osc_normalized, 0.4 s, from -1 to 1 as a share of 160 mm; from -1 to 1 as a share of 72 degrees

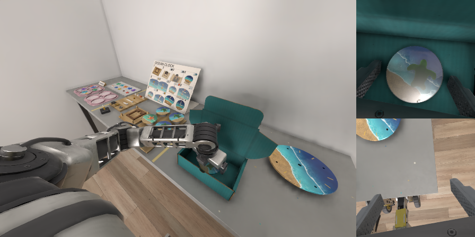R 343 -300 267, 17 0 -98, 0 -100 0, 104. L 422 97 25, 36 -8 -93, -23 -97 0, 104. Base. Camera 113 48 451, 67 44 -59, 55 -83 0

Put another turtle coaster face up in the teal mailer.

[0.000, 0.000, 0.000, 0.000, 0.000, 0.000, -0.89, -0.032, 0.124, 0.404, 0.000, 0.000, 0.000, -0.89, 0.000, 0.000, 0.000]
